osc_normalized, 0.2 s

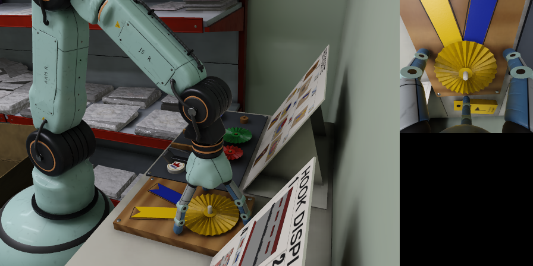R 318 -151 29, 0 0 -100, 82 58 0, 142, tips 0 -81 147, 70 40 147, -71 41 147. Camera 319 -653 498, -2 87 -49, 100 0 -5

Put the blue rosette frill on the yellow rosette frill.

[0.000, 0.000, 0.031, 0.000, 0.000, 0.000, -0.96, 0.000, 0.038, -0.001, -0.030, -0.018, -0.001, 0.028, -0.018, -0.001]
